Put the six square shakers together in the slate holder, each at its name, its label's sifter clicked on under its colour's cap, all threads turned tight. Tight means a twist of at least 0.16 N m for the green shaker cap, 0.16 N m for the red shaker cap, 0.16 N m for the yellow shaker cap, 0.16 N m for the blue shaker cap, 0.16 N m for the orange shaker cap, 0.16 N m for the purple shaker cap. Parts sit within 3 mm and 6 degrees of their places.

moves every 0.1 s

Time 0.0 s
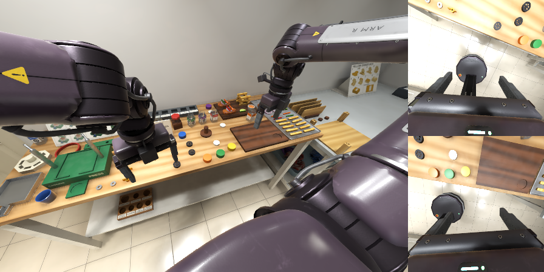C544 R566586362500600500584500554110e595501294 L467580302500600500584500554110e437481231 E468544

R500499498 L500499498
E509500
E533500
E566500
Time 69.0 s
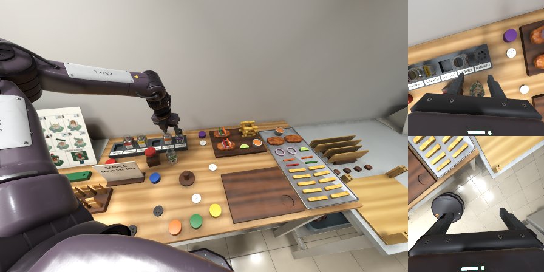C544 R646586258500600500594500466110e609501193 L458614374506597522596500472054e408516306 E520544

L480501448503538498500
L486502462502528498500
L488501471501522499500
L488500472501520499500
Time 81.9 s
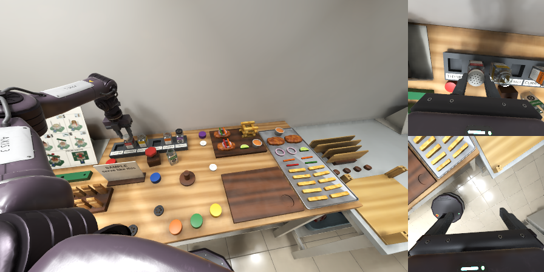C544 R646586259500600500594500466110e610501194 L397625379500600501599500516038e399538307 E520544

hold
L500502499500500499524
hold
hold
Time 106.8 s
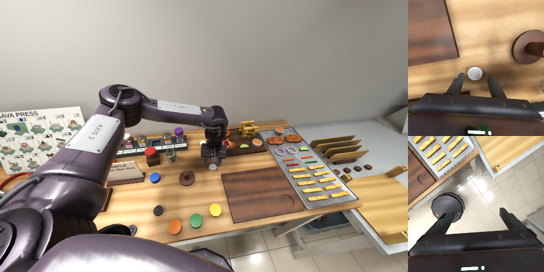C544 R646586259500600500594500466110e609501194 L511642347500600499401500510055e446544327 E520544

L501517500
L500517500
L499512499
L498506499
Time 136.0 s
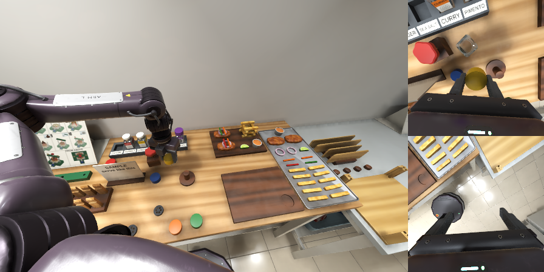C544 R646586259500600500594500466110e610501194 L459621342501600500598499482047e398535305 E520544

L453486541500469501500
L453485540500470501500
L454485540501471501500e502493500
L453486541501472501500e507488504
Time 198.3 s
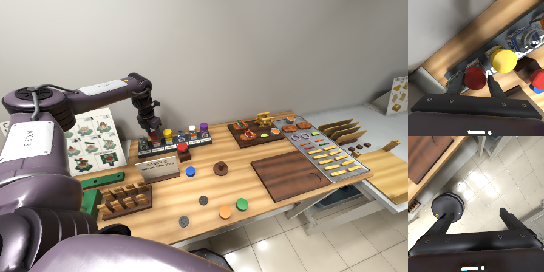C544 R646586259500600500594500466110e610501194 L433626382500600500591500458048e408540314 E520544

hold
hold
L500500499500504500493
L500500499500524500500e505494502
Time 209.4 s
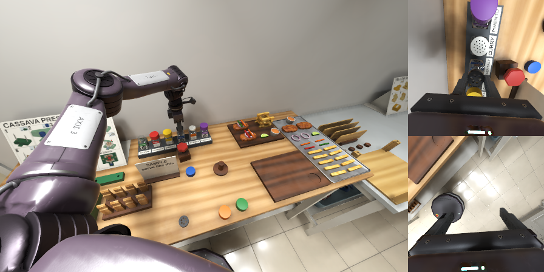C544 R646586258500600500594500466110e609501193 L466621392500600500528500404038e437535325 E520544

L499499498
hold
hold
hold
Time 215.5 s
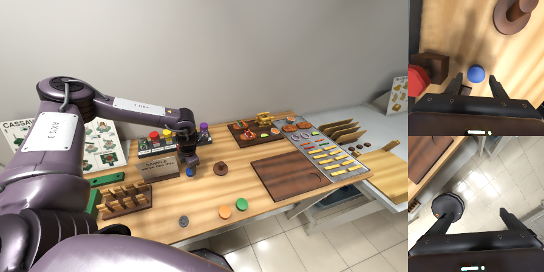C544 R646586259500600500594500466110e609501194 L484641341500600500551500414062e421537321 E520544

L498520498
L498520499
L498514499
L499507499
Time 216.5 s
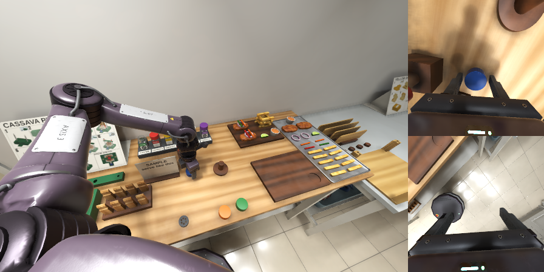C544 R646586259500600500594500466110e609501194 L484649340500600500551500414062e423541322 E520544

hold
hold
L498498499
L499487500e500491499
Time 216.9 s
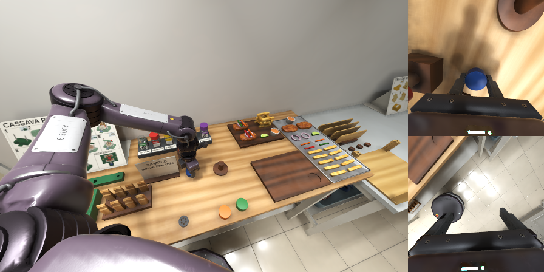C544 R646586259500600500594500466110e609501194 L484649340500600500551500414047e422541322 E520544

L499473500500499500495
L498458502500491500500
L496448506500482500500
L494446515500474500500e494482493
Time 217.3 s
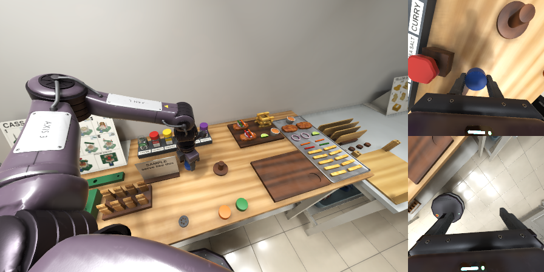C544 R646586259500600500594500466110e609501194 L483632342500600500563500422047e418534319 E520544

L490452525499467500500e500478494
L487463538500462500500e505479496
L484475548500461500500e510489501
L481489553500461500500e515500507
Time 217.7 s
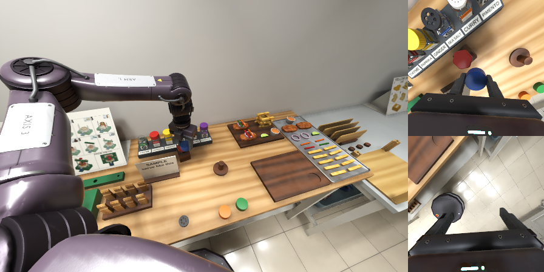C544 R646586259500600500594500466110e609501194 L478615358500600500594500466047e419526318 E520544

L481499555500461500500e519506510
L481504552501465500500
L482506548501470501500
L485507540501477501500
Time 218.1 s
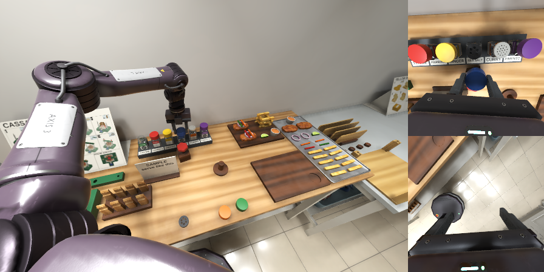C544 R646586259500600500594500466110e610501193 L470616381500600499598500520047e428530322 E520544

L489508532501484500500
L492508521501491500500
L495507512
L497503505
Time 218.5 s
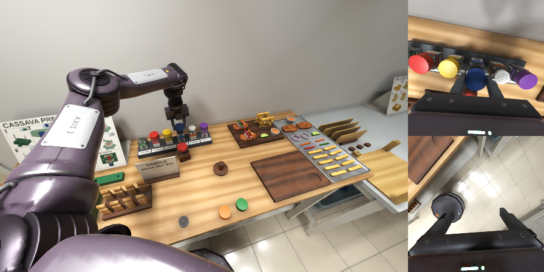C544 R646586258500600500594500466110e609501193 L467619391500600500594500535047e436534325 E520544

hold
L499500498
hold
hold
hold
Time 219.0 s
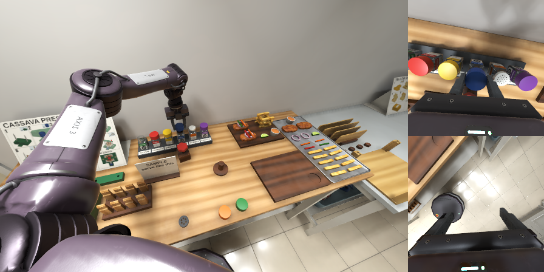C544 R646586258500600500594500466110e609501193 L467620392500600500594500535047e437535325 E520544

hold
L499500498
hold
L499500498
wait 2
L498502498500499500500
L498506498
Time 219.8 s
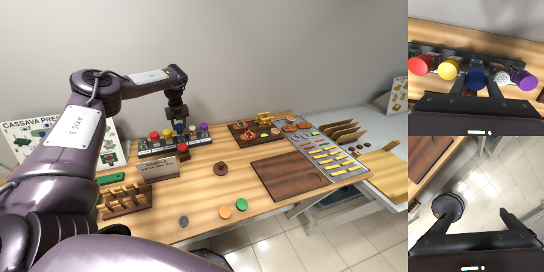C544 R646586258500600500594500466110e609501193 L466620391500600500594500535047e437535325 E520544

L499509499
L499511499
L499510499
L499508499500504500500
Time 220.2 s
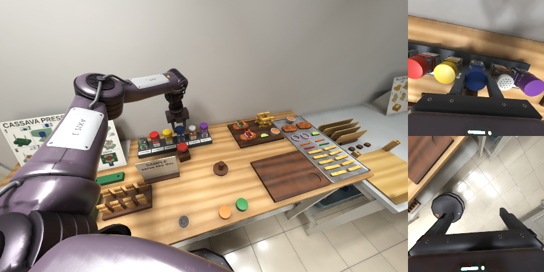C544 R646586258500600500594500466110e609501193 L466625391500600500593500535047e437537325 E520544

L499504499500524500500e506497500
L499503498500546500500e505492499
L499503498500555500500
L499503498500557500500e505499501
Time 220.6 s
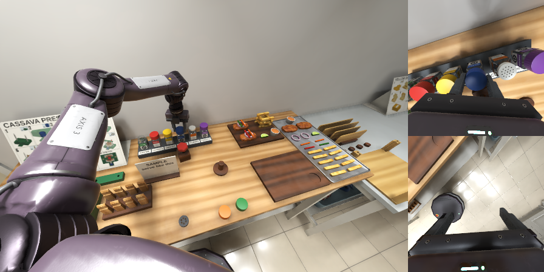C544 R646586259500600500594500466110e609501194 L467625392500600500598500480047e438534325 E520544

L499503498500558500500
L499503498500558500500e505504502
L499502499500557500500e503507502
L499503499500557500500
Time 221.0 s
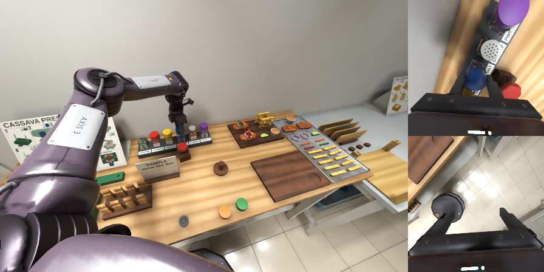C544 R646586259500600500594500466110e610501194 L467626392500600500549500413047e438535325 E520544

L498503498500558500500e503502501
L499502498500558500500e502504501
L499502499500557500500e502504501
L499503499500557500500
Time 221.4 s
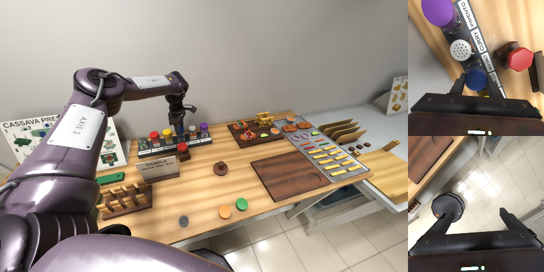C544 R646586259500600500594500466110e609501194 L467626392500600500466500406047e438534325 E520544

L499502498500558500500e503502501
L499502498500558500500e503506502
L499503499499557499500
L499503499499557499500e503504501
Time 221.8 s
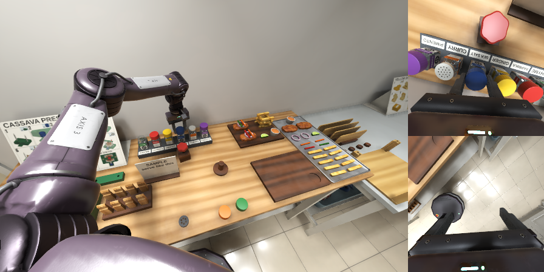C544 R646586259500600500594500466110e610501194 L467626392500600500406500465047e438534325 E520544

L499502498500558500500
L499502498500558500500e502503501
L499502498500557500500e501505501
L499502499500557499500e502504501
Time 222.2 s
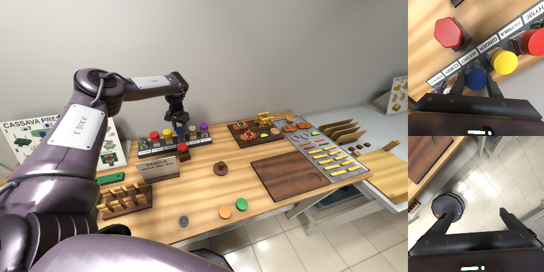C544 R646586259500600500594500466110e610501194 L467626392500600500412499548047e438534325 E520544

L499502499500558499500e503503501
L499502498500558500500e503502501
L499502498500557500500e505504502
L499502499499555500500
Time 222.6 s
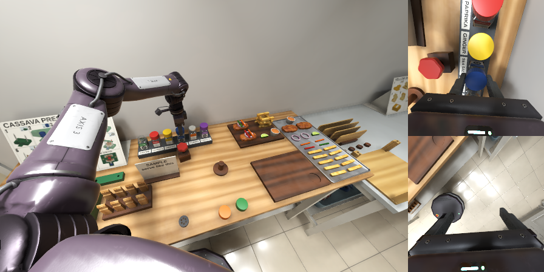C544 R646586259500600500594500466110e609501194 L467626392500600500480500598047e438535325 E520544

L499501498500548500500
L499500498500538500500
L499500498500525500500
L499500499500514500500
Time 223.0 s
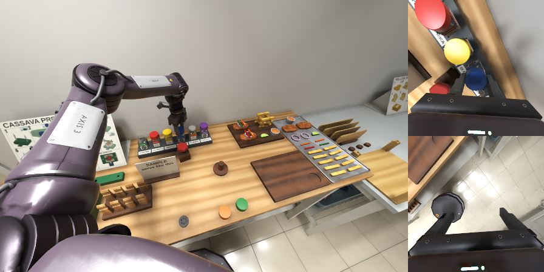C544 R646586259500600500594500466110e609501194 L467626392500600500536500593047e438532325 E520544

hold
hold
L499500498500500500510
hold
hold
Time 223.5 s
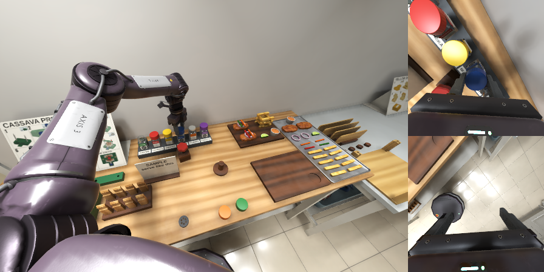C544 R646586258500600500594500466110e609501193 L467626391500600500540500591047e439531324 E520544

hold
hold
hold
L499500499500496500500
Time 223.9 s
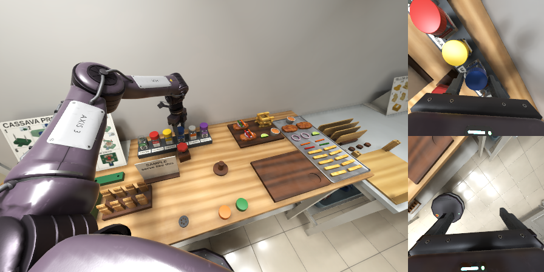C544 R646586258500600500594500466110e609501193 L466626391500600500540500592057e438531324 E520544

L499500499500476500500
L499499499500455499500
L498499499500445499500
L498500499500443500500
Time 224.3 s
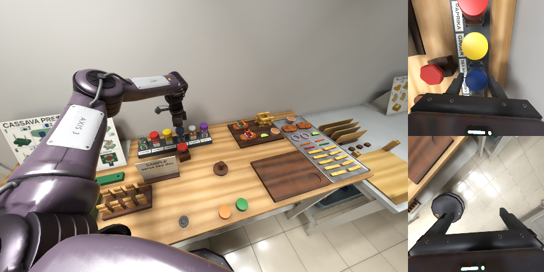C544 R646586258500600500594500466110e609501193 L467626391500600500474500597057e437535325 E520544

L499500499500443500500
L499499498500443500500
L499499498500443500500
L499500499500443500500e504504501
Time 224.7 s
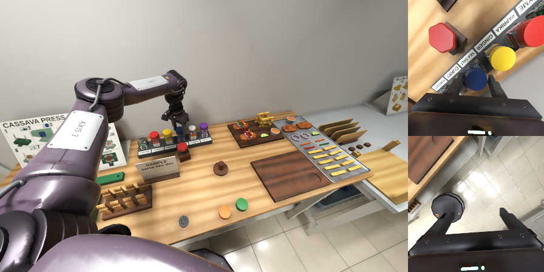C544 R646586258500600500594500466110e609501193 L467626391500600500409500542057e436540325 E520544

L499500499500443500500
L499498499500443500500e505502501
L498499498500442500500e505500501
L499499499500443500500e506499501
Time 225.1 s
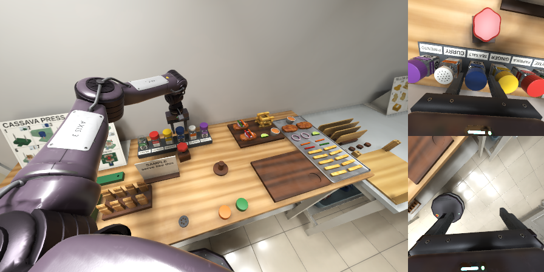C544 R646585258500600500594500466110e609501193 L466626391500600500409500458057e436539325 E520544

L499500498500443500500
L499500498500443500500e505501501
L499500499500443500500
L500499499500443500500e506501501
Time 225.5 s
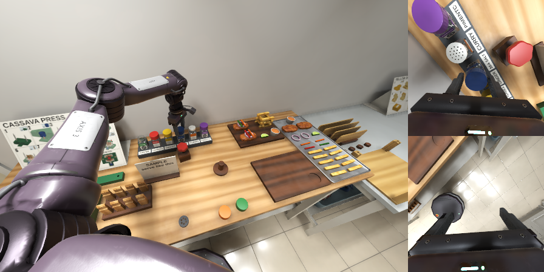C544 R646586258500600500594500466110e609501193 L467626392500600500473500404057e436540325 E520544

L498500498500442500500e505500501
L499499498500443500500e505501501
L499499498500443500500e505501501
L499500499500444500500e506501501
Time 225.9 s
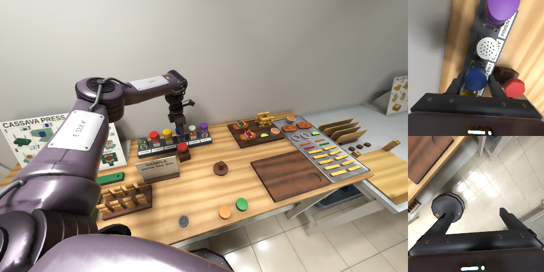C544 R646586258500600500594500466110e609501193 L467626391500600500556500417057e436539325 E520544

L499499499500449500500
L499499498500457500500e505501501
L498500498500474500500
L499499499
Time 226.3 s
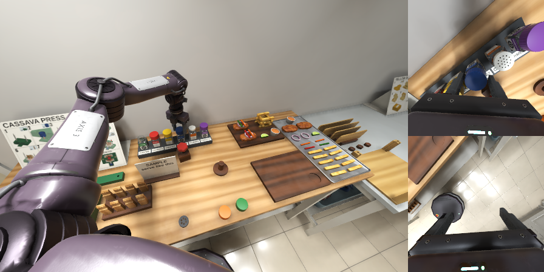C544 R646586258500600500594500466110e609501193 L466626391500600500590500456057e436539325 E520544

hold
hold
L499500498500500500485
hold
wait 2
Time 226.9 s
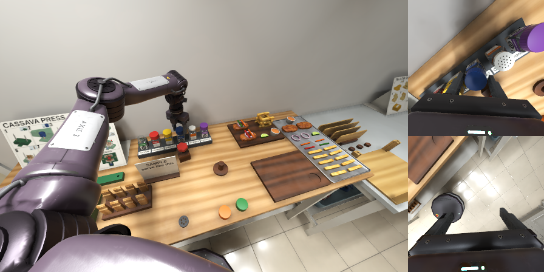C544 R646586258500600500594500466110e609501193 L466626391500600500590500456053e436539325 E520544

hold
hold
L499499499500504500500
L499500499500523500493
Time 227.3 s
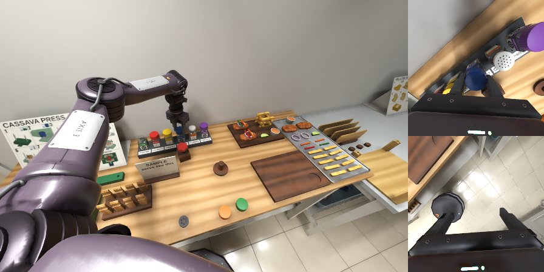C544 R646586258500600500594500466110e609501193 L466626391500600500589500454047e437539326 E520544

L499501499500543500504
L499501499500552500500e505491499
L499501499500553500500
L499501499500554500500
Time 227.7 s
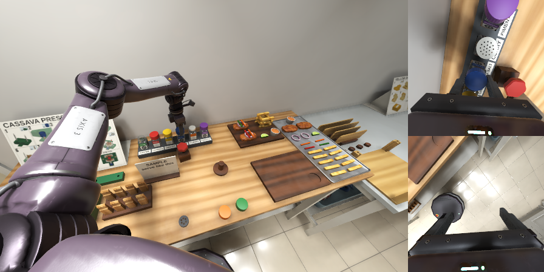C544 R646586259500600500594500466110e609501194 L466626392500600500536500407047e438536325 E520544

L499501499500554500500e504498500
L499501498500554500500
L499501498500553499500e502503501
L499501498500553499500e502506502
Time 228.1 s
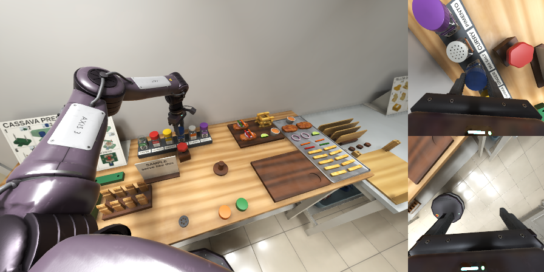C544 R646586259500600500594500466110e609501194 L466626392500600500457500410047e438534325 E520544

L499501498500554500500e504505502
L499501498500554500500
L499501498500554500500e503503501
L499501498500554500500
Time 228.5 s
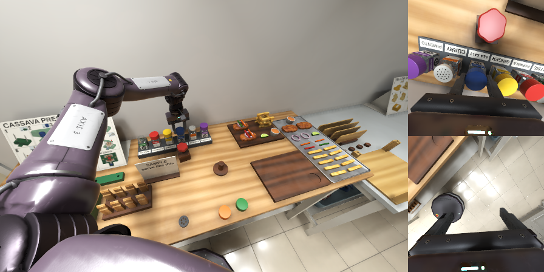C544 R646586259500600500594500466110e609501193 L466627392499600501405500470047e437535325 E520544

L499501498499553500500e505503501
L499501498499553500500e506506502
L499501498499554500500
L499501498500554499500e505503502
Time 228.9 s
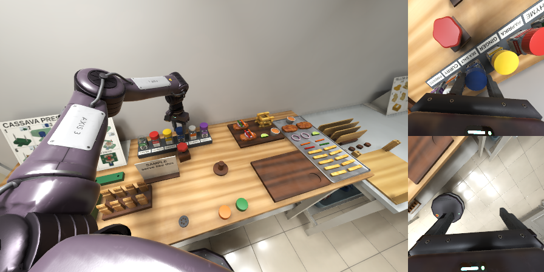C544 R646586258500600500594500466110e609501193 L467627392500600500413500549047e438534325 E520544

L499501498500554500500e502504501
L499501498500554500500e505505502
L499501498499552500500e504504501
L498501498499545500500
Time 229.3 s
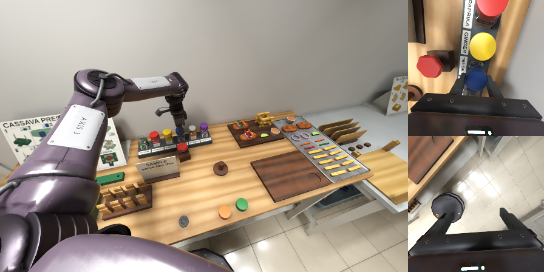C544 R646586259500600500594500466110e609501193 L467627392500600500474500597047e437535325 E520544

L498501498500535500500
L499501498500524500500
L499501498500515500500
hold
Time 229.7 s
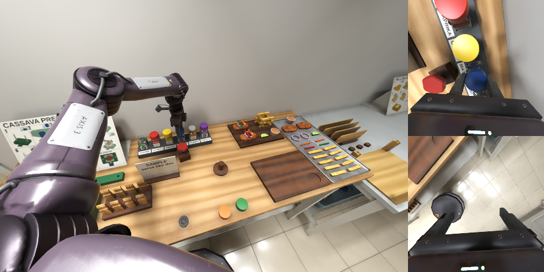C544 R646586258500600500594500466110e609501193 L466627392500600501509500600047e438533325 E520544

hold
L499500498499503500516
hold
hold
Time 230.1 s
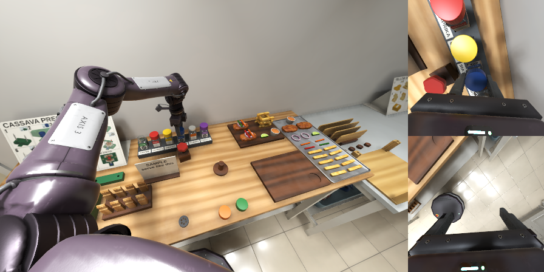C544 R646586258500600500594500466110e609501193 L466627391500600500512500599051e438533325 E520544

hold
L499497499
L499484499
L500469498500499499500
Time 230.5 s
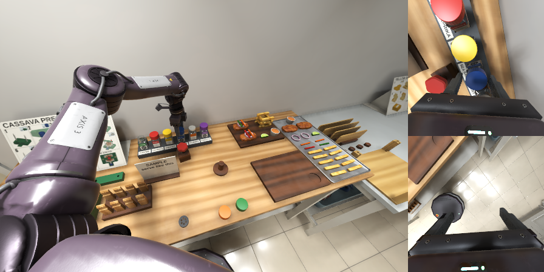C544 R646586258500600500594500466110e609501193 L466624391500600500514500599063e438532324 E520544

L504458491500496499500
L509458481500490500500
L518479464500479500500
L525504450500468500500
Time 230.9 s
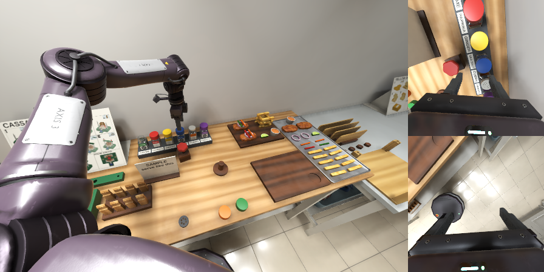C544 R646586258500600500594500466110e609501193 L471610383500600500496500600063e432524321 E520544

L528516444500460500500
L530518444500457500500
L530517446499455500500
L529516446499454500500
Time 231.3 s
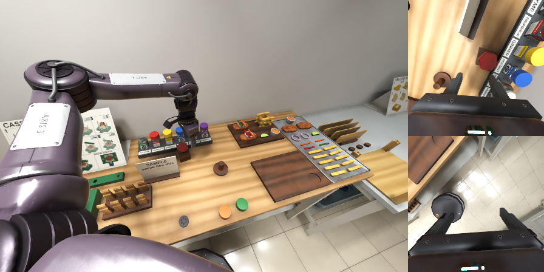C544 R646586259500600500594500466110e610501194 L485617359500600500438500579063e425529320 E520544

L529516446500454500500
L528516446500453499500
L528516447500453499500
L528516447499453500500e524512509
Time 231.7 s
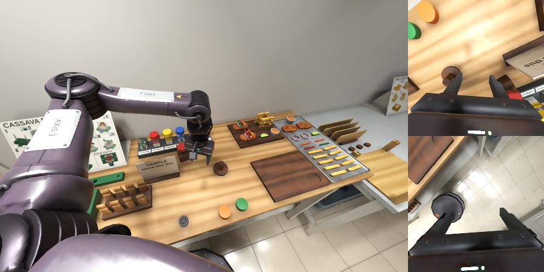C544 R646586259500600500594500466110e609501194 L498624336500600501402500520063e428536323 E520544

L528516447499454500500e529512509
L529516447500456499500e535507507
L529516447500458499500e541497505
L527515448500460500500e550487501
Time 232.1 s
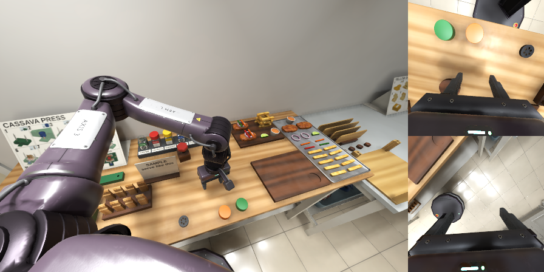C544 R646586259500600500594500466110e609501194 L511632313500600500410500455063e443538326 E520544

L523515453500466500500e548496499
L519515461499473500500
L514514472499483499500
L508512484500492499500
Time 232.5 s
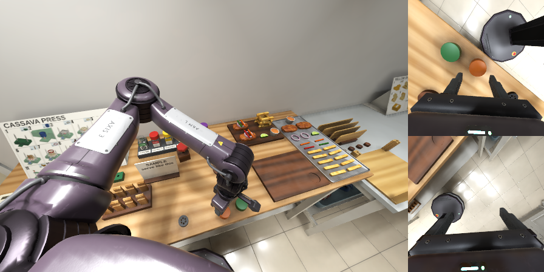C544 R646586259500600500594500466110e609501194 L520639296500600500435500424063e460540327 E520544

L503507492
hold
L499500499
hold
hold
